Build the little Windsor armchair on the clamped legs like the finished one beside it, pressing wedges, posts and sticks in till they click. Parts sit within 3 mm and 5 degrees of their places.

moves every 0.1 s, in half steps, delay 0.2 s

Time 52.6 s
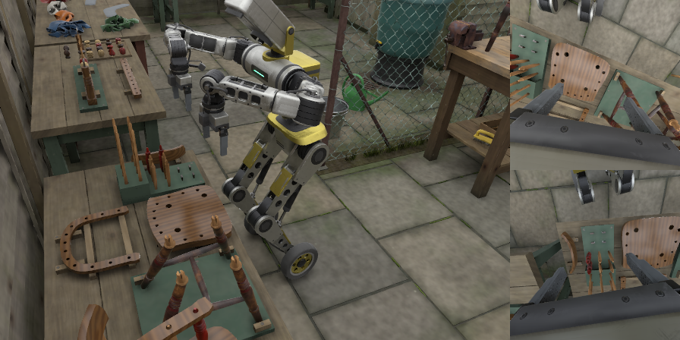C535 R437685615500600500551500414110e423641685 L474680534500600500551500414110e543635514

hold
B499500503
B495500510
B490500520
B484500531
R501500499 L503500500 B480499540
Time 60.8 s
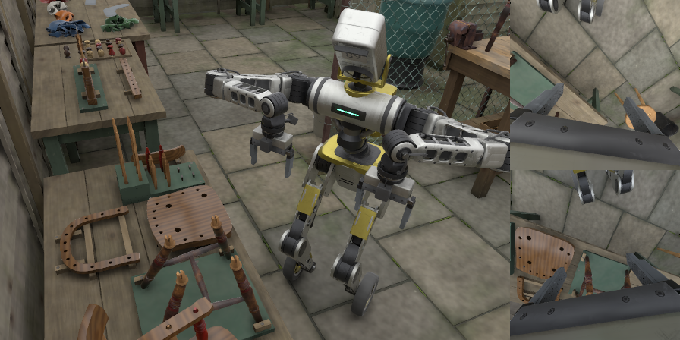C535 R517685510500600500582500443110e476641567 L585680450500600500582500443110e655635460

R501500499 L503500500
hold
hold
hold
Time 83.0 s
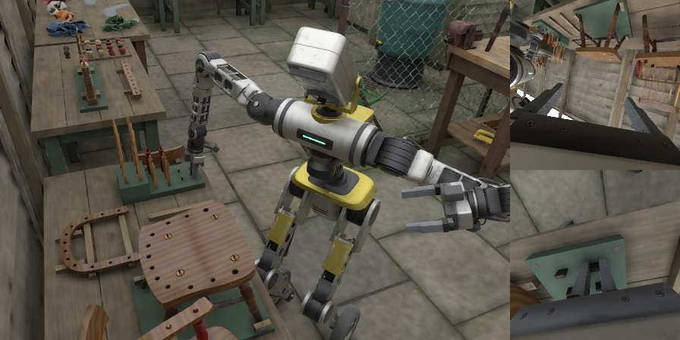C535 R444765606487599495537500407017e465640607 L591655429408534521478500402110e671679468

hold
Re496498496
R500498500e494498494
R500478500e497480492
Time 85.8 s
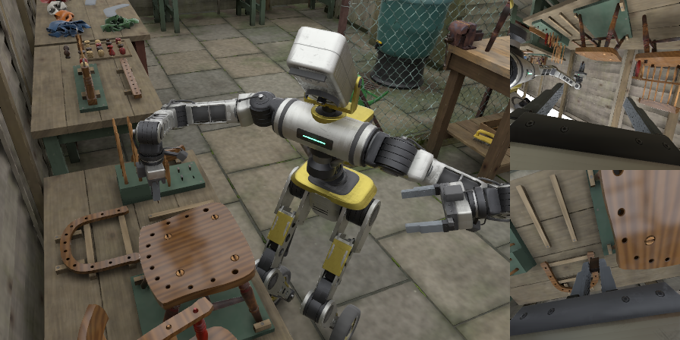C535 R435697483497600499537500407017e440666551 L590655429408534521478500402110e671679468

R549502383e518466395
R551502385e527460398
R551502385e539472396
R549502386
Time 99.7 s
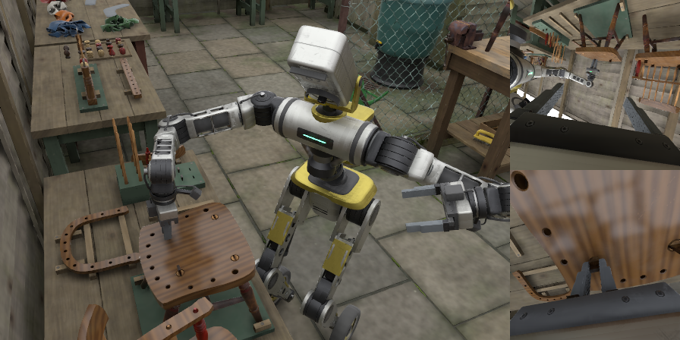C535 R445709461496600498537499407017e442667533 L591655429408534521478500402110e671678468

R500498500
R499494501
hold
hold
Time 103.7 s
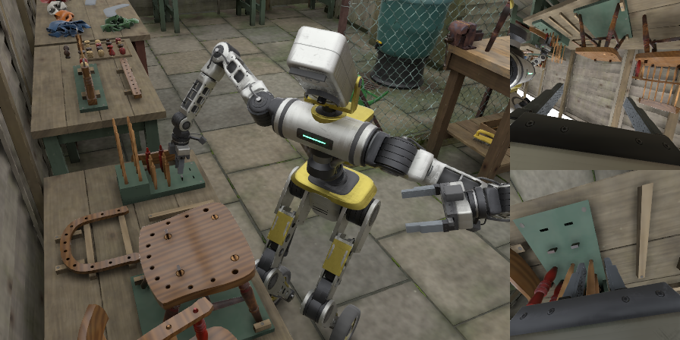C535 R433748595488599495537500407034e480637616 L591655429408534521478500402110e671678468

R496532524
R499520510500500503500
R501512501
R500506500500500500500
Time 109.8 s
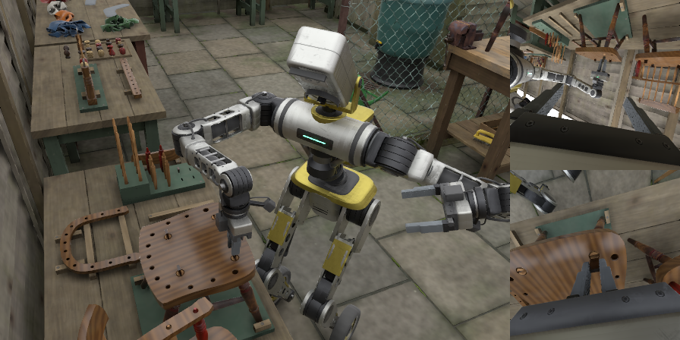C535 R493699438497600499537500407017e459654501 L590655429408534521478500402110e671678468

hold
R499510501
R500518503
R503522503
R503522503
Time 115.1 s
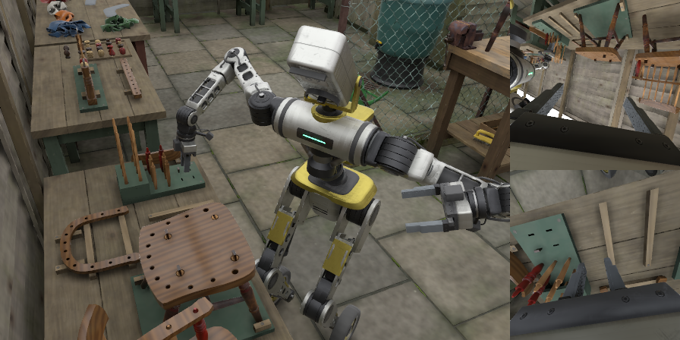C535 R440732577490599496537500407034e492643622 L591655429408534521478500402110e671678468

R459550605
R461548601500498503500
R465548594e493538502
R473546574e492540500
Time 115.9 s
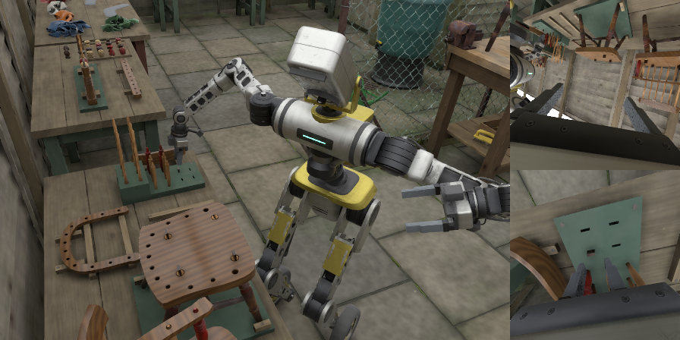C535 R427753615488599495538500407034e490655622 L590655429408534521478500402110e671678468

R500508500
hold
hold
R501516499
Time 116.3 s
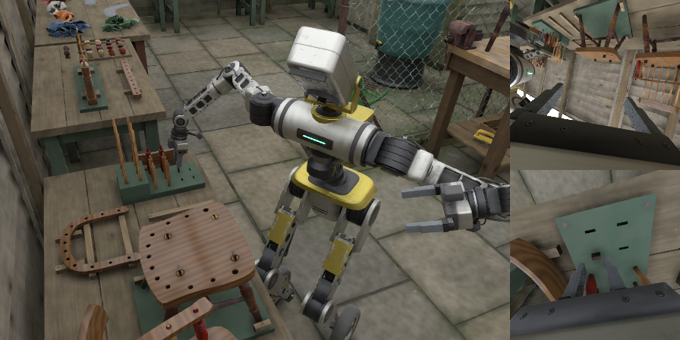C535 R427756616487599495538500407034e490656622 L590655429408534521478500402110e671678468

R503534497
R500536497497502500500
R500528497
R501518499
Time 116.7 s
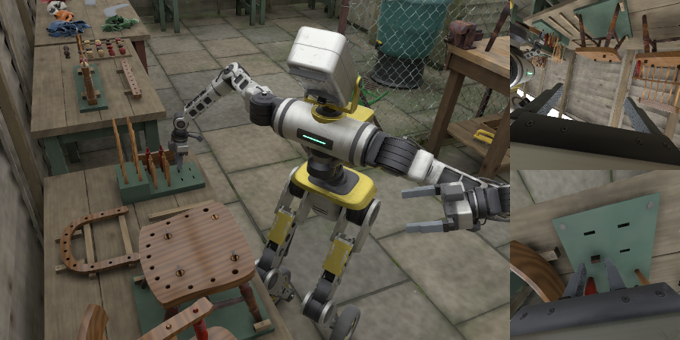C535 R427761615487599495538500407034e488659621 L590655429408534521478500402110e671678468

R500512500
R500508500
hold
R501502499
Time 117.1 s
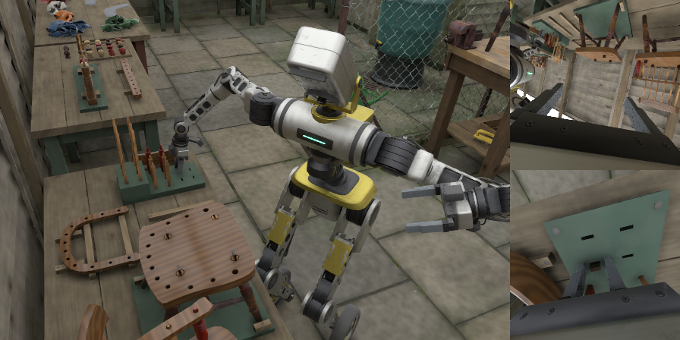C535 R427765615487599494537499407034e487661621 L591655429408534521478500402110e671678468

R500502500500500500466
R500500500
hold
hold
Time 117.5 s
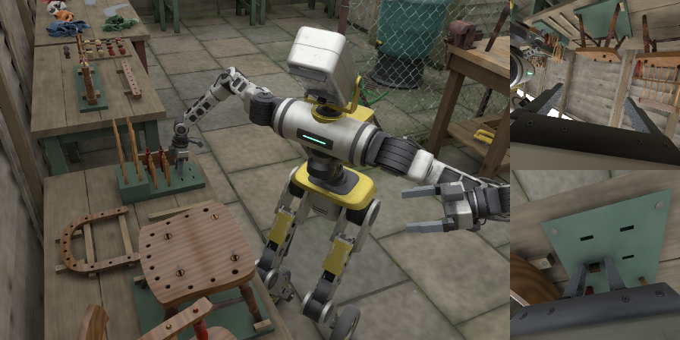C535 R427765615487599494537499407017e487661621 L590655429408534521478500402110e671678468

hold
hold
R500472500
R504442493
R514422466501500499500
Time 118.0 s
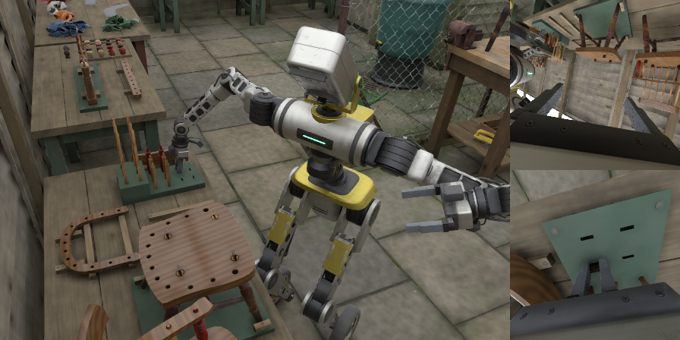C535 R427763615487599494537499407017e487660621 L590655429408534521478500402110e671678468

R523416433501498499500e524436507
R531422410503498497500e521448504
R537434396
R539440390500500497500
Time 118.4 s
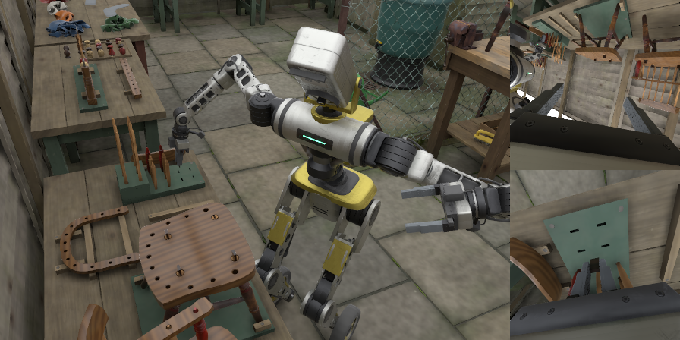C535 R431745602488599496538501407017e492647623 L591655429408534521478500402110e671679468

R541440389499500496500
R539440390e491488494
R541442392501500496500e479498493
R541440392e464504485
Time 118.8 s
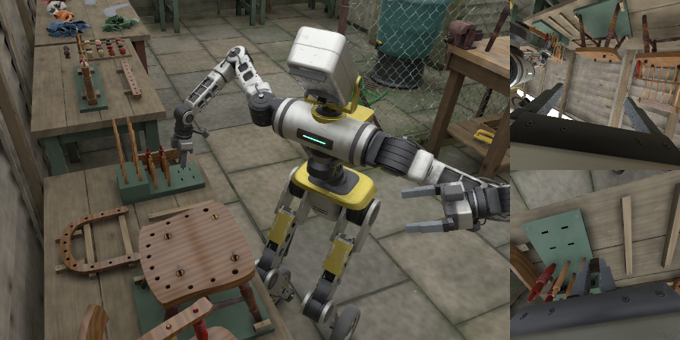C535 R440732578490599496538500407017e492641622 L591655429408534521478500402110e671679468

R539440390500502497500e453510482
R541442392499502496500e440520475
R539440390499500496500e423524462
R539442390501500496500e406532445
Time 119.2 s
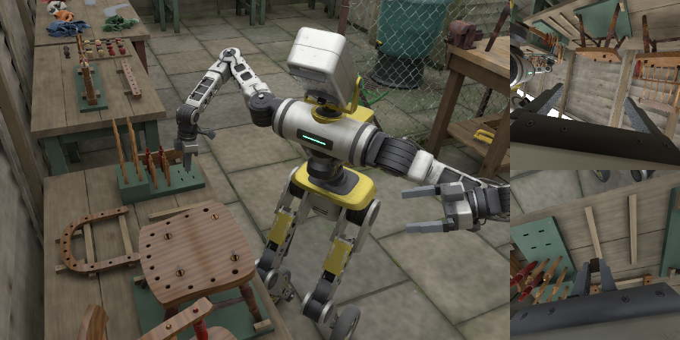C535 R448718554492600497537500407017e481643618 L591655429408534521478500402110e671678468

R541442392501500496500e398538429
R542440390
R542440390500500497500
R541446389501500496500
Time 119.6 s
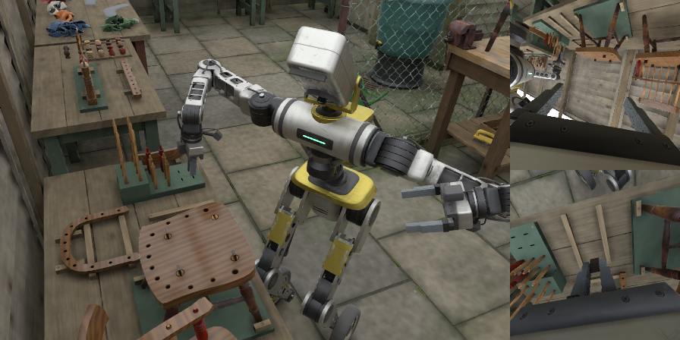C535 R456705530494600498537500407017e459651603 L590655429408534521478500402110e671678468

R542454388
R546466383500500497500
R549478380
R551490385499500499500e485494355
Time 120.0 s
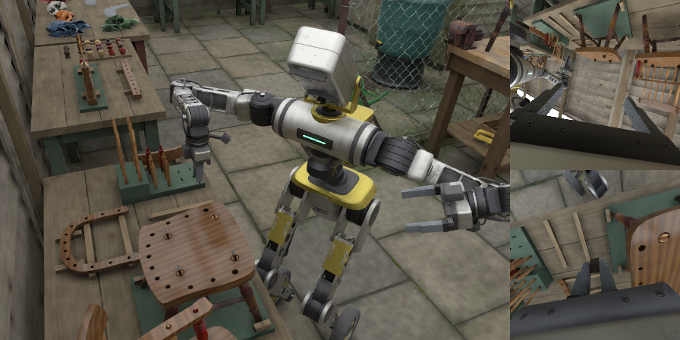C535 R465694505496600499537501407017e441657570 L590655429408534521478500402110e671678468

R548502393e500480377
R540512416e508490405
R530522440e510504435
R515526467
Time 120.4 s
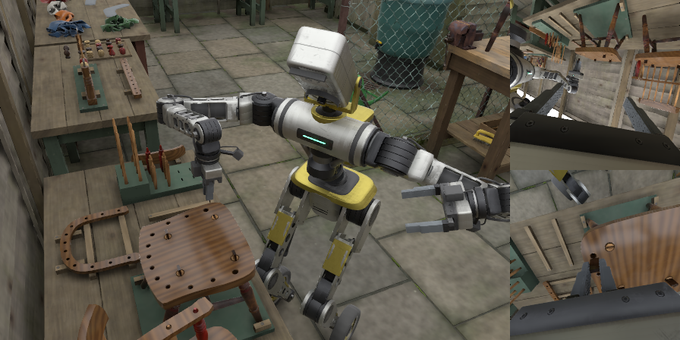C535 R475694482497600499537501407017e439656542 L591655429408534521478500402110e671678468

R505522489
R503514500
R501508501
hold
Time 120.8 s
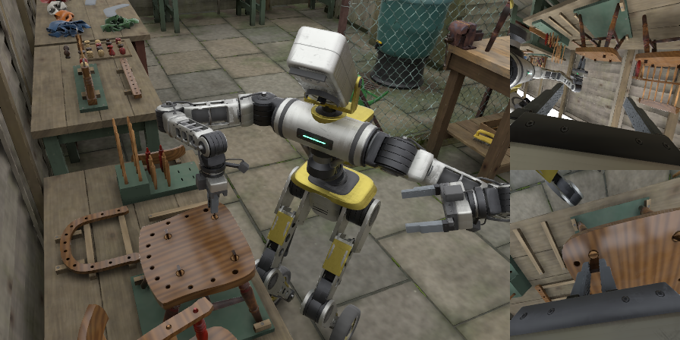C535 R477698477497600499537500407017e440658538 L590655429408534521478500402110e671678468

hold
hold
R501510501
R501522504501500499500
R501528504
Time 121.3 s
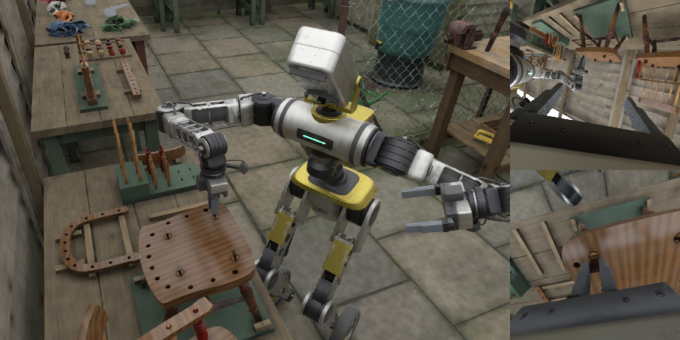C535 R477699477497600498537500407017e440658538 L591655429408534521478500402110e671678468

R503528503
R503528500
R503526500
R504528501
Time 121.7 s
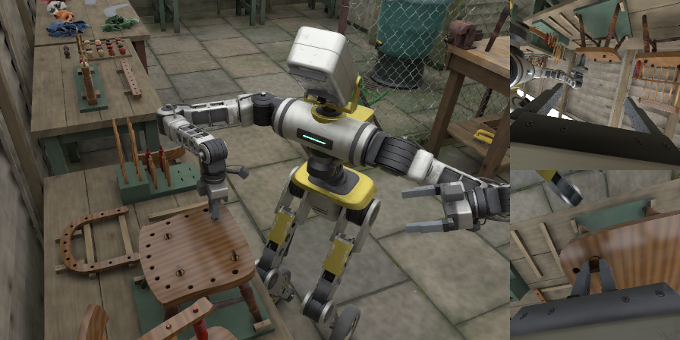C535 R477705478497600499537500407017e440661539 L591655429408534521478500402110e671678468

R503530503
R501512501
R500494500
R500490500
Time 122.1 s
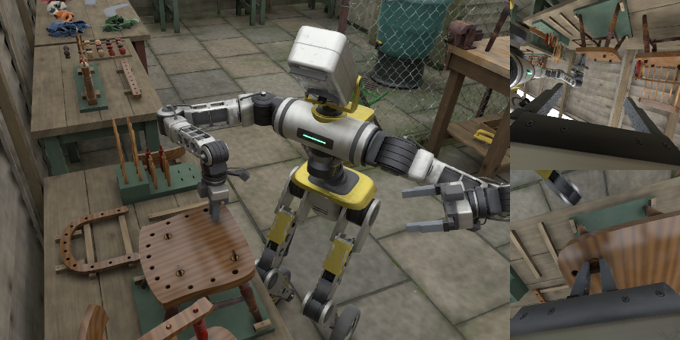C535 R477706478497600498537499407017e440661539 L591655429408534521478500402110e671678468

hold
R500488500
hold
R500500500
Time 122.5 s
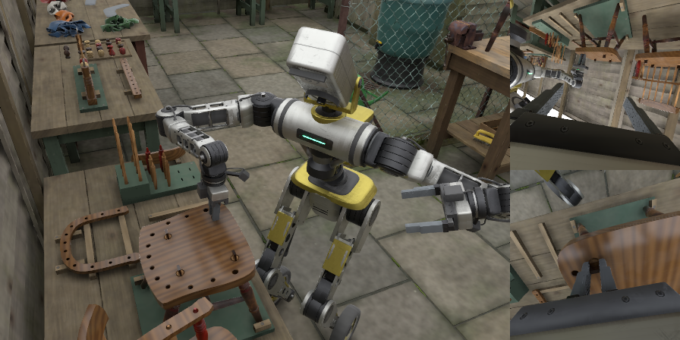C535 R477706478497600499537500407017e440661539 L590655429408534521478500402110e671678468

hold
hold
hold
hold
hold
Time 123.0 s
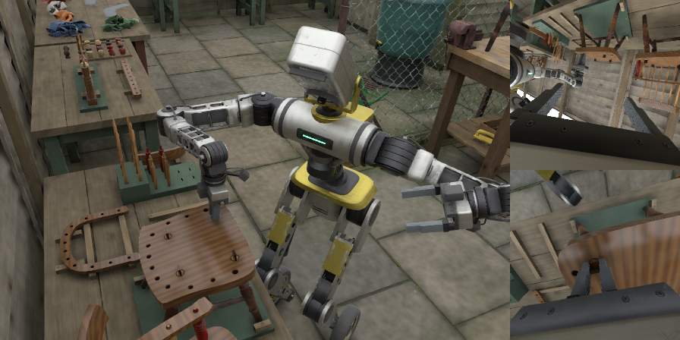C535 R477706478497600499537500407017e440661539 L591655429408534521478500402110e671678468

hold
hold
R500500500500500500517
hold
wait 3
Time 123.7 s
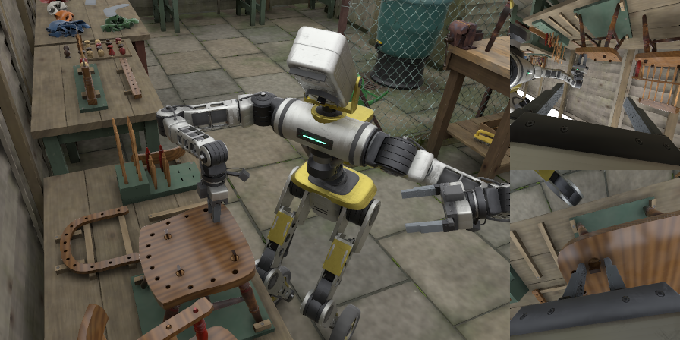C535 R477706478497600499537500407034e440661539 L591655429408534521478500402110e671678468

R496482504
R490454510
R479452539499500504500
R463472578499500507500
R451490603496500507500
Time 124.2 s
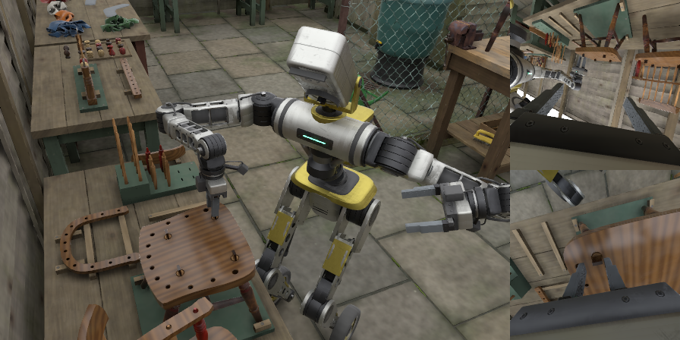C535 R475698482496600499537500407034e439658543 L591655429408534521478500402110e671678468

R447500610497500506500
R445508611499500507500
R444514610499500507503
R444518610499500504500
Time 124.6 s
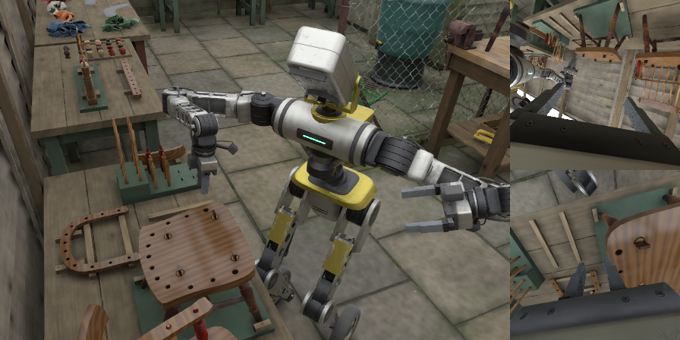C535 R464698506491599496537500407034e442656573 L590655429408534521478500402110e671678468

R442520608499500504500
R442522608500500506500e598476626
R442524608500500506500
R442524608
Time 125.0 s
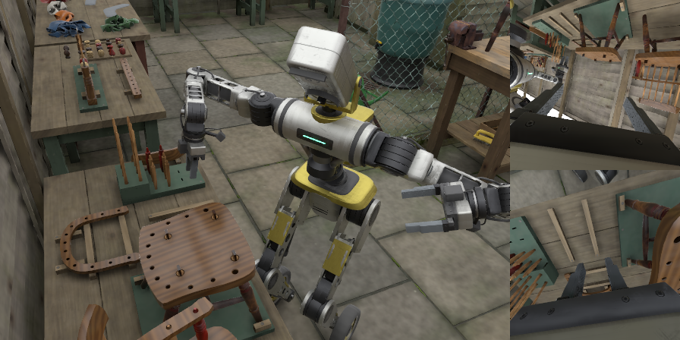C535 R452702530487599495538500407037e461651605 L591655429408534521478500402110e671678468

R444522610499500504503
R442522608e596490554
R444524607500500506500e578496534
R444524607500500506500e567500526
